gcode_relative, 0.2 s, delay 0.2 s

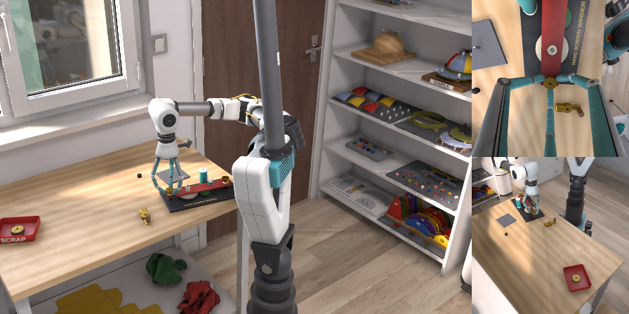R 481 -200 836, 0 0 -100, -35 94 0, 29, tips 0 -21 200, 17 11 200, -18 10 200. Base. Camera -378 1152 1854, 35 -80 -49, -91 -41 1

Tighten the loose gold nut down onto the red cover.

G91 G1 X-0.1 Y-0.3 Z-0.1 A0.0 B0.1 C24.5 S35.2
M100 (thumb) 0.0 -1.0 0.0
M100 (index) 1.1 -0.1 0.0
